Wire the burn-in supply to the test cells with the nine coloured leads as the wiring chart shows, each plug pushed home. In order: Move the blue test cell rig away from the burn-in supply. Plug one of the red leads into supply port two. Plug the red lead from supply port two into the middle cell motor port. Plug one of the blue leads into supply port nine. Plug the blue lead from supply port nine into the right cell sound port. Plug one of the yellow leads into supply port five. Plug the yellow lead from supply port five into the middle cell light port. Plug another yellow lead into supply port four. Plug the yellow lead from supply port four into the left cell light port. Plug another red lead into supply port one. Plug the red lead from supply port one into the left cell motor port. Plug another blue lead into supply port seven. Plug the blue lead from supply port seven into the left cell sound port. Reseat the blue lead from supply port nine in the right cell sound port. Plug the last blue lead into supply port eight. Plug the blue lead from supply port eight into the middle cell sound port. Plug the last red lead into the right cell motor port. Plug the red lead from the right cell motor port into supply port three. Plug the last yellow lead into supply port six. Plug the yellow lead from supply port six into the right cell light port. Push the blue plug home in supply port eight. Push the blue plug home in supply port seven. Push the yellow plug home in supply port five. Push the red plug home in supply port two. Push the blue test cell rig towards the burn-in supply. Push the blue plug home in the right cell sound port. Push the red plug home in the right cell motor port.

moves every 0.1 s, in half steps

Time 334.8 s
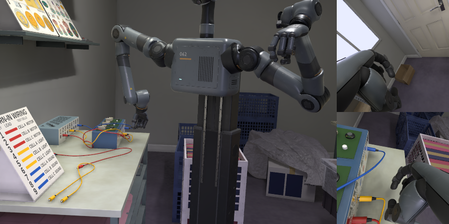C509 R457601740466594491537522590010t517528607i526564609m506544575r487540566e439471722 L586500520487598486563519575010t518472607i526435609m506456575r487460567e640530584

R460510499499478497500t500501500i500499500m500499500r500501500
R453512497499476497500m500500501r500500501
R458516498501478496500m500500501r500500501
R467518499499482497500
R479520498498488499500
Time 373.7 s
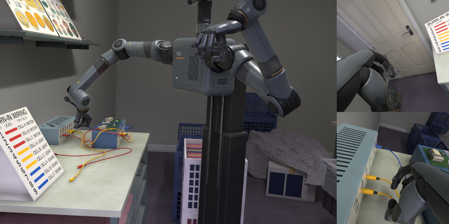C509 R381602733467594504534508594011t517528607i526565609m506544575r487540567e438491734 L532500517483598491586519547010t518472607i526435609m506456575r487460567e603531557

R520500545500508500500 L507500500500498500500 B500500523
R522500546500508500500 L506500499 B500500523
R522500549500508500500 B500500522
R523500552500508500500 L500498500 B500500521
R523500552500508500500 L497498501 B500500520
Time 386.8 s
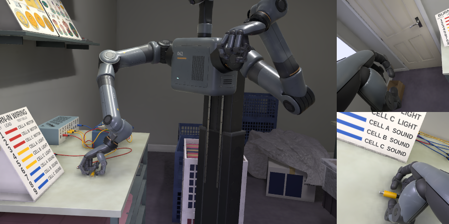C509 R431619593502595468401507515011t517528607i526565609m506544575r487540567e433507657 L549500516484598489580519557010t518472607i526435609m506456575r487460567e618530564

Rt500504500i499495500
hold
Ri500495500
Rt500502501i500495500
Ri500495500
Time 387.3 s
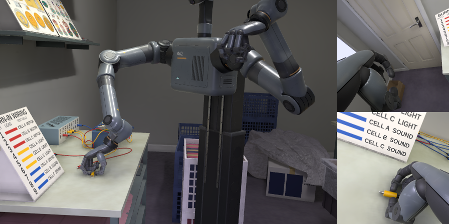C509 R431619592502595468401507515003t517532607i525557609m506544575r487540567e433507657 L549500516484598489580519557010t518472607i526435609m506456575r487460567e618530564

Rt500502501i500495500
Rt500499500i500499499
Rt500501499i500498498m500500499r500500498
Rt500502499i500498498m500500497r500500497
Rt500504499i499496498
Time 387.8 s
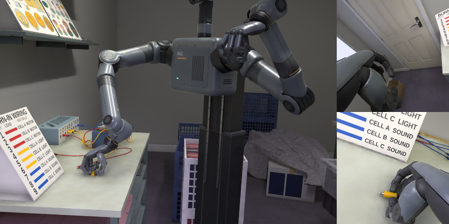C509 R431620592502595468401507515001t517532607i525556608m506544573r487540565e433507657 L549500516484598489580519557010t518472607i526435609m506456575r487460567e618530564

Rm500500497r500500497
Rm500500497r500500497
Rm500500497
Rt501502500i500498500m500500497r500500497
Rt501504499i500496499m500500497r500501498
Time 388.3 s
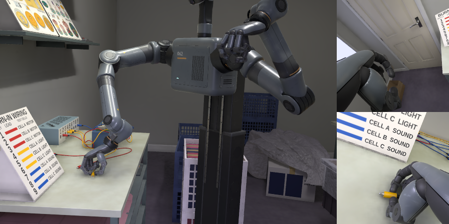C509 R431619592502595468401507515001t517533607i525555609m506544568r487540561e433507657 L549500516484598489580519557010t518472607i526435609m506456575r487460567e618530564

Rt501508497i499493496
Rt502512495i499489493m500500498r500501499
Rt502512495i499489493m500501498r500501498
R500500500i499490494m500501498
R500492500t502512495i499489494m500501498r500501498
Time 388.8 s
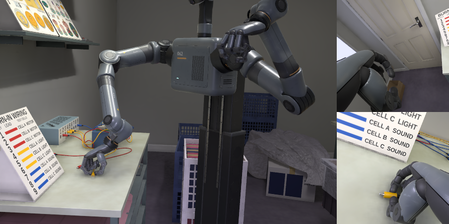C509 R431619593502595468401507515000t516534607i525554608m506545565r487542558e433507657 L549500516484598489580519557010t518472607i526435609m506456575r487460567e618530564

R499480502t502511496i499490495m500500498r500501498
R501460503t502506498i499494497
R501442506500502500500t503505498i500495497r500501499
R503418514500506500500
R505398525498510499500t503507497i500494496
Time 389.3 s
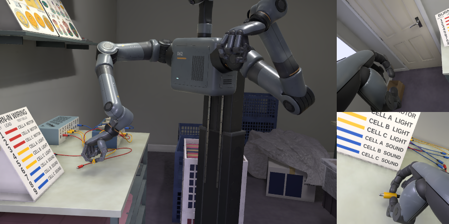C509 R431603595501595468402507518000t517534607i525554609m506545563r486543556e430497660 L549500516484598489580519557010t518472607i526435609m506456575r487460567e618530564

R508392544498518499500t502508496i499492495
R512398564498528499500t502510496i499491495
R517414585497536501500t503511495i499490494
R522432600499542502500t503512494i499489493
R525454609500546500500t504512494
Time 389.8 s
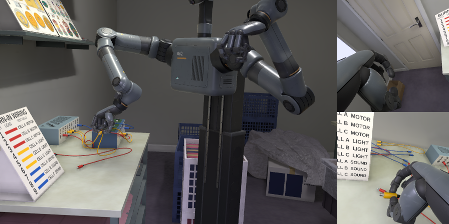C509 R435580616491594467412508546000t516534607i525554609m506545563r486543556e426480675 L549500516484598489580519557010t518472607i526435609m506456575r487460567e618530564

R529476614498548499500
R532500619497550501500
R532520616499548502500
R531546604499542502500
R526568586499536502500e497552498
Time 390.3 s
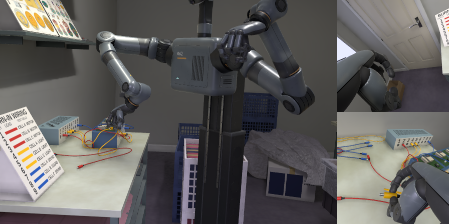C509 R443584646477593472439509578000t516534607i525554609m506545563r486543556e424484687 L549500516484598489580519557010t518472607i526435609m506456575r487460567e618530564

R519570554502524501500t503510495i499490494e497552491
R509556526503510499500t503509496i499491495e498542489
R503530509500504500500t503508497i499492496
R501508503500502500500t503506497i499494496
Rt503505498i499495497
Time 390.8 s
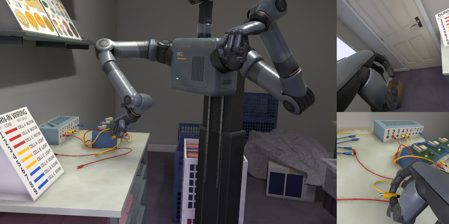C509 R445594651474593474446508583000t516534607i525554609m506545563r486543556e424493685 L549500516484598489580519557010t518472607i526435609m506456575r487460567e618530564

hold
hold
hold
R499500497
L497500501 B500500498
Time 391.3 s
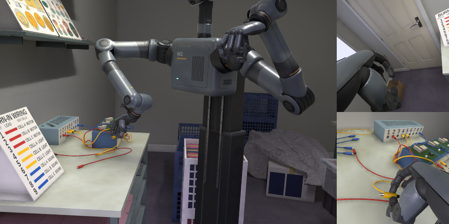C509 R445594651474593474445508583000t517533607i525554609m506545563r486543556e424493685 L549500516484598489580519557010t518472607i526435609m506456575r487460567e618530564

R502500497500498500500 L494500501 B500500496
R501500496 L493500500500502500500 B500500493
R501500496 L490500500 B500500491
R499500494500498500500 L490500500500502500500 B500500489
R501500491 L492500502500502500500 B500500488
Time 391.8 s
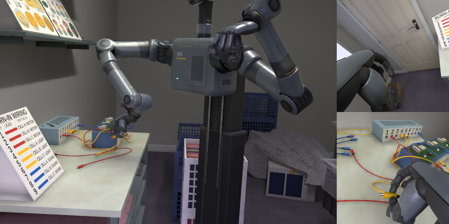C509 R444594653474593475447508584000t517533607i525554609m506545563r486543556e424493687 L542500516484598490583519553010t518472607i526435609m506456575r487460567e615530562

R502500487500496500500 L492500502500502500500 B500500487
R501500484500494500500 L494500501 B500500486
R501500481500494500500 L496500499 B500500484
R504500481500494500500 L493500500500502500500 B500500483
R503500478500494500500 L492498502 B500500482
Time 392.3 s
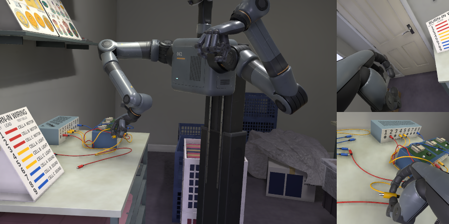C509 R445594654474593475447508585000t517533607i525554609m506545563r486543556e426494690 L532500517483598491586519547010t518472607i526435609m506456575r487460567e609529558

R501498477500494500500 B500500481
R503498475500494500500 L496500502 B500500480
R504500473500494500500 L494500501500502500500 B500500479
R502500472500492500500 L494500501 B500500478
R502500472498492499500 L494500501 B500500477
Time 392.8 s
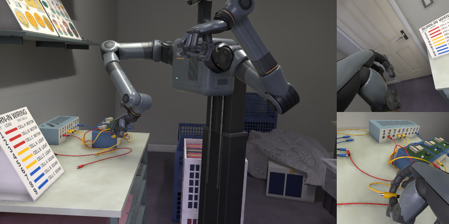C509 R444594655473593476448508585000t517533607i525554609m506545563r486543556e428495695 L519500519482598493590519539010t518472607i526435609m506456575r487460567e600528553

R503500471498492499500 B500500476
R503500468500490500500 L496498502 B500500476
R504498466500490500500 B500500476
R504498466500490500500 L500500500 B500500476
R504500466500490500500 B500500476
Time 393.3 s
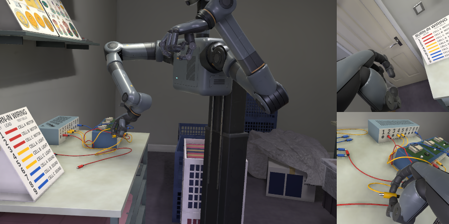C509 R444594656474593476449508585000t517533607i525554609m506545563r486543556e432495700 L505500523482598494593519531010t518472607i526435609m506456575r487460567e589528548

R502500465500490500500 B500500476
R502500465500492500500 B500500476
R503500468500492500500 B500500476
R503500468499490502500 B500500477
R504498466499490502500 L503500499 B500500478
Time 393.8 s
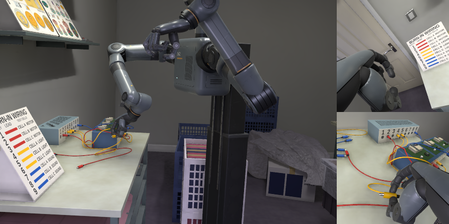C509 R444594656473593475449508585000t517533607i525554609m506545563r486543556e436497703 L493500527481598496596519522010t518472607i526435609m506456575r487460567e579528545

R504498466500490500500 B500500479
R503500468500492500500 L503500499 B500500479
R503500471498492499500 L503500499 B500500480
R502500472498492499500 L504500498 B500500481
R502500472500492500500 L506498499 B500500482
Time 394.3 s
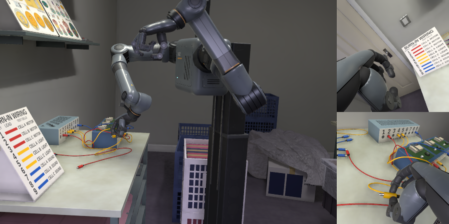C509 R444594655474593475448508585000t517533607i525554609m506545563r486543556e440498706 L483500532481598498597519514010t518472607i526435609m506456575r487460567e568528543

R504500473500492500500 L506498499500498500500 B500500484
R503498475500492500500 L507500497 B500500486
R503498475500494500500 L507500497 B500500487
R503500478500494500500 L505500496 B500500488
R502500482500494500500 L505500496500498500500 B500500489
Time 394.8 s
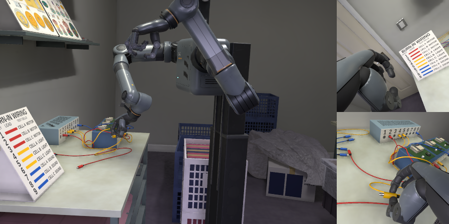C509 R444594654474593475447508585000t517533607i525554609m506545563r486543556e442498707 L478500534481598498598519511010t518472607i526435609m506456575r487460567e564529543

R501500484 L507500497 B500500491
R502500487500496500500 L507500497 B500500493
R502500487500496500500 L507500497500498500500 B500500495
R501500488 L508500496 B500500497
R501500491500498500500 L508500496500498500500
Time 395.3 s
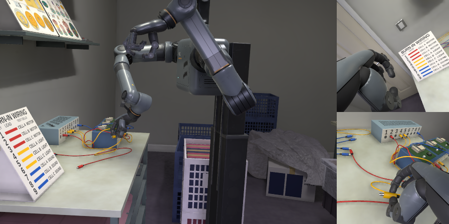C509 R444594653474593475447508584000t517533607i525554609m506545563r486543556e443499707 L477500535481598498598519510010t518472607i526435609m506456575r487460567e561530543

R502500494 L508500496
R501500496500498500500 L507500497
hold
hold
R515504525498512499500
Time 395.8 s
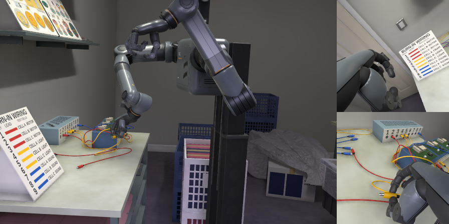C509 R445594652474593475447508584000t517533607i525554609m506545563r486543556e443499706 L478500534481598498598519511010t518472607i526435609m506456575r487460567e562530544

R530508552497524498500
R539512578497536498500
R542514594495542497500
R541518606495546497500
R536520610495546497500t503506497
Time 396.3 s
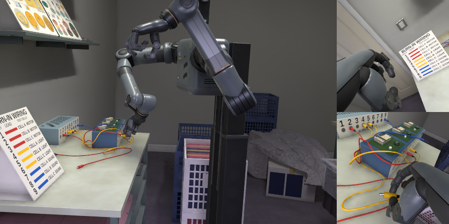C509 R455598676469593482481513597000t517533607i525554609m506545563r486543556e444503720 L478500534481598498598519511010t518472607i526435609m506456575r487460567e562530543

R529520610495546497500t503507496i500494496
R522522610495546497500t503506497i500495497
R513524608497542498500t502507497i499494497
R507526604497540498500t502506498i500495497
R501528580497530498500
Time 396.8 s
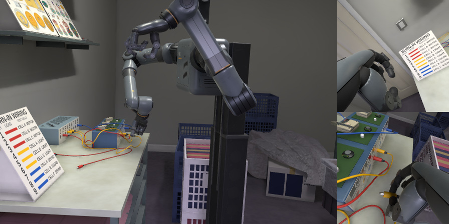C509 R459604705465593491521517596000t518533607i525555609m506545563r486543556e451503744 L478500534481598498598519511010t518472607i526435609m506456575r487460567e562530544

R494526554498520499500
R494516527500510500500
hold
hold
hold
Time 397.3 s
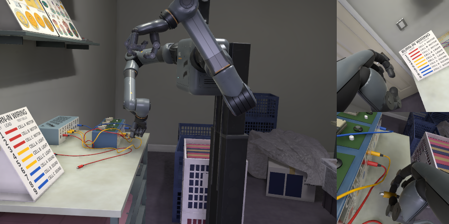C509 R459607710465593493527518595000t518533607i525555609m506545563r486543556e454502749 L478500534481598498598519511010t518472607i526435609m506456575r487460567e562530543

R486508500500502500500t502507497i500493496
R473514501499506502500t502509496i499491495
R468518500499506502500t502510496
R469516503501506503500i499490495
R473510504
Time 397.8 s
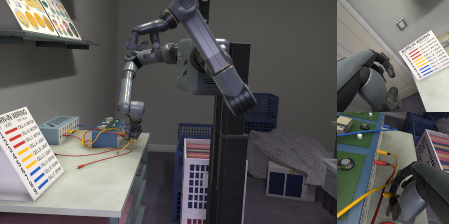C509 R451611711463593495532518593000t517534607i525554609m506545563r486543556e453504748 L478500534481598498598519511010t518472607i526435609m506456575r487460567e562530543

R480502501t503510495
R488500499t501511496i499490494
hold
hold
hold
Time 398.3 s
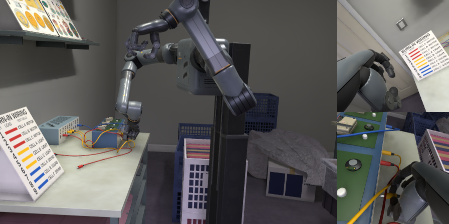C509 R449611710463593494531518593000t515534608i525554609m506545563r486543556e453504748 L478500534481598498598519511010t518472607i526435609m506456575r487460567e562530543

hold
R502500501
hold
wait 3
R500500500500504500500
R497500501500508500500
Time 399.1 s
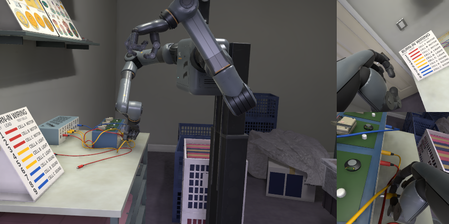C509 R449611711463593495532518593000t515534608i525554609m506545563r486543556e453504748 L478500534481598498598519511010t518472607i526435609m506456575r487460567e562530543

R494500501501512503500
R492500502501514506500
R488500499501510503500
R487498498
R488498499
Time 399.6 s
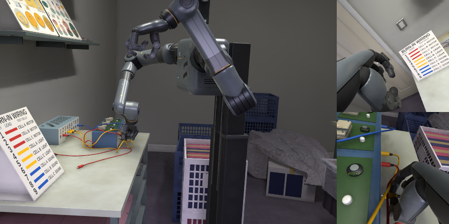C509 R447611711461592499540518590000t515535608i525554610m506545563r486543556e453505748 L478500534481598498598519511010t518472607i526435609m506456575r487460567e562530543

Rt504511495i499488493
R494500498t504513493i499486491
Rt505515492i499484489
Rt505517491i499483488
Rt506519490i499481486
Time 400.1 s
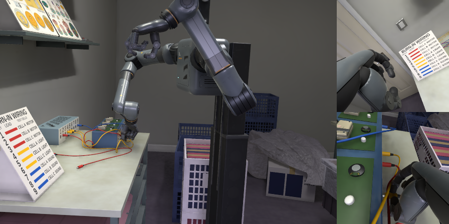C509 R447611711461592499540518590000t515535607i525554610m506545563r486543556e453505748 L478500534481598498598519511010t518472607i526435609m506456575r487460567e562530543

Rt506521488i498479484
R494496498497498493500
R489494498497498486500
R488496497498498489500
R486498495
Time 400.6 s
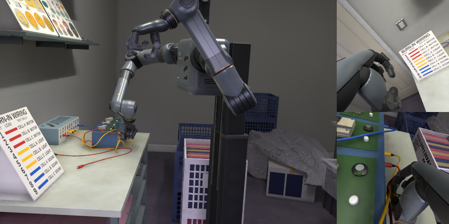C509 R446611711467594497541517590000t514536607i525554610m506545563r486543556e454503749 L478500534481598498598519511010t518472607i526435609m506456575r487460567e562530543

R480498494
R474498492
R476498493
hold
R488498497
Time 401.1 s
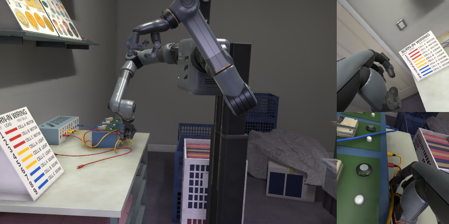C509 R445611711468595497541516590000t512538606i525554610m506545563r486543556e454503748 L479499534481598498598519511010t518472607i526435609m506456575r487460567e562530543

R496500499
R496500499t508514492i499484488m500500502r500499502
Rt506504497i500496495m500499507r500499505
Rt504496501i501505499m500500508r500498509
R496500499t504495501i501507499m500501507r500499507
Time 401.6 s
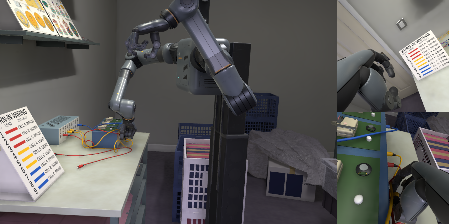C509 R445610711467594497541517590000t513536606i525556609m506544569r487542561e454503749 L479500534481598498598519511010t518472607i526435609m506456575r487460567e562530543

Rt505494502i501506500m500500506r500499505 L497500501
Rt504495501i501505500r500499503
L499500502
R502498501
R501488503i500501501
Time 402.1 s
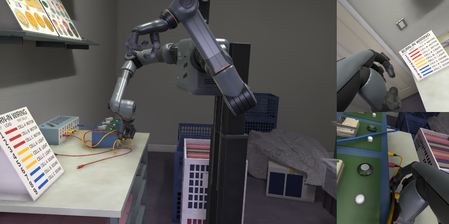C509 R445611711467594497540517590006t518531608i525562608m506544575r487540567e454503749 L478500534481598498598519511010t518472607i526435609m506456575r487460567e562530543

R502474501t501500500i500502501
R514472500t500499500
R532478500t499498500
R549480499t498497500i500501500
R560482500i500501500e501490506
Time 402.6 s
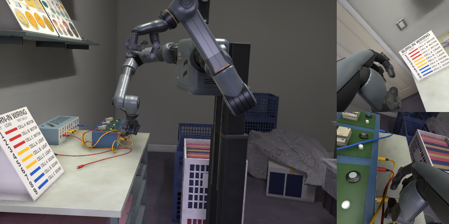C509 R451604711467594497540517590009t518529608i526564609m506544575r487540567e455500752 L478500534481598498598519511010t518472607i526435609m506456575r487460567e562530543

R555486501
R542488499
R523494499 L501500498
hold
hold
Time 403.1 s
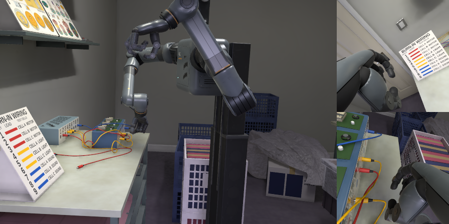C509 R460602711467594497541517590010t517528608i526565609m506544575r487540567e455499752 L478500534481598498598519511010t518472607i526435609m506456575r487460567e562530543

R500500500
R500500500
R488504499500492500500t500501500i500499500
R471508500501484498500
R458508498501478498500
R451510498501476498500
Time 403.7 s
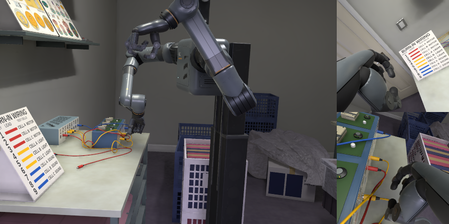C509 R455603711469595494531516594009t517528608i526564609m506544575r487540567e455498751 L478500534481598498598519511010t518472607i526435609m506456575r487460567e562530543

R455516498499476497500
R464520500499480497500
R480520501500488500500 L499498502
R492520502
R497520501
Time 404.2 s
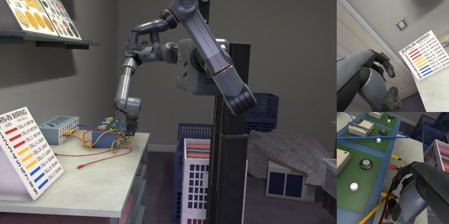C509 R447608710471595490517516597009t517529608i526564609m506544575r487540567e454500749 L478500534481598498598519511010t518472607i526435609m506456575r487460567e562530543

R498520499
hold
R498506499
Rt500501500i500498500 L500502500
Rt500504500i499495500
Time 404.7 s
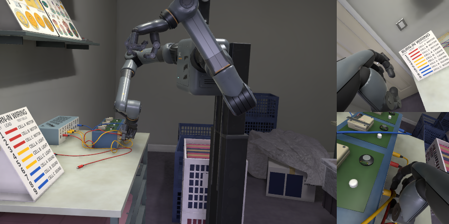C509 R447611710471595490518516597009t517529608i526564609m506544575r487540567e453501749 L478500534481598498598519511010t518472607i526435609m506456575r487460567e562530543

R498500499
Ri500501500
Rt500502500i500502500
Rt500499500
Rt501501498i500494498m500500499r500500499
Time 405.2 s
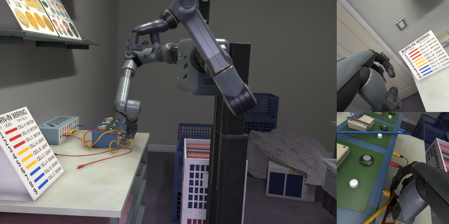C509 R447611710471595490518516597005t517533608i526564609m506544575r487540567e453501749 L478500534481598498598519511010t518472607i526435609m506456575r487460567e562530543

Rt502508495i499487494m500500497r500500497
Rt503516492i499481490
Rt503518491i499481489m500500497r500500497
Rm500500497r500500497
Rt503516492i499482490m500500497r500500497
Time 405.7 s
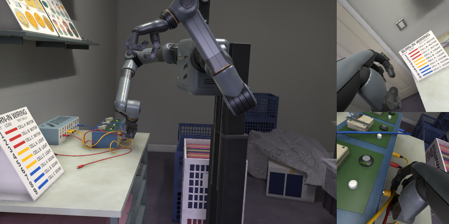C509 R447611711471595490518516597000t517536606i525559607m506544571r487540563e453501749 L478500534481598498598519511010t518472607i526435609m506456575r487460567e562530543

Rm500500497r500500497 L499500497
Rt503517491i498481489m500500497r500500497
Rt503518490m500500497
Ri498481488m500500497r500501497
Rm500500497
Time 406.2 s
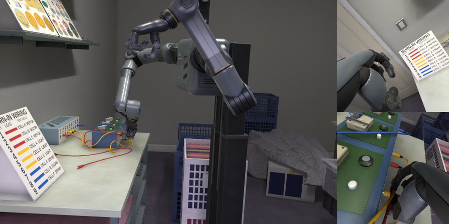C509 R447611711471595490518516597000t517536607i525558608m506544566r487540559e453501749 L478500534481598498598519511010t518472607i526435609m506456575r487460567e562530543

Ri498480488
Rm500501498r500501499
R497498493
R494498491t504519489i498480487r500501499
R492496490r500501499
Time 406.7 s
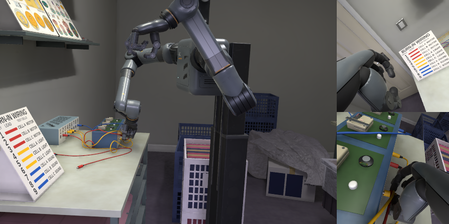C509 R447611711471595490518516597000t516537607i525559609m506545564r487542557e453501749 L478500534481598498598519511010t518472607i526435609m506456575r487460567e562530543

R488496489
R487498491i498479486
hold
R490498490
hold
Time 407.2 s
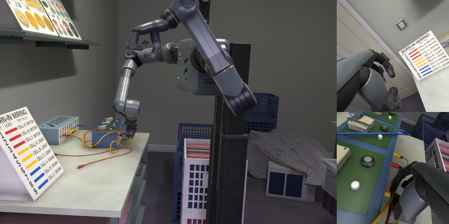C509 R446611711471595490519516597000t514537607i525559609m506545564r486543556e453501749 L479500534481598498598519511010t518472607i526435609m506456575r487460567e562530543

hold
hold
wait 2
R482498490i498478486
R475498490
R475496488
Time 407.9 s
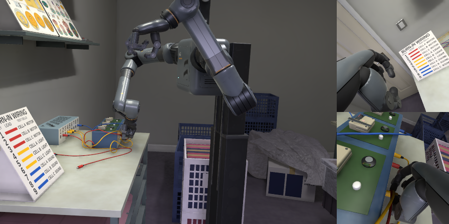C509 R446611711471595490519516597000t513538606i525559610m506545564r486543556e453501749 L479499534481598498598519511010t518472607i526435609m506456575r487460567e562530543

hold
Rt508518490i498477485
R482496488
R482494488
R482496488
